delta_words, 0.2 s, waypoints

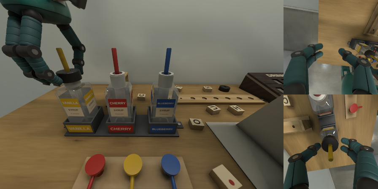R -161 59 199, -1 100 -3, -15 -3 -99, 52, tips 0 -35 145, 12 34 147, -12 34 146. L -368 -39 248, 0 100 0, 100 0 8, 40, tips 0 29 145, 12 -28 147, -12 -28 146. Base. Head 0 30. Camera 219, 0 50 87, 100 0 0

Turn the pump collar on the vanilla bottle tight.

R right 1 up 1 away 2 tipaway 0 close 9t500505500i500495500m500495500 L right 0 open 1t500500500i500500500m500499500 E499500
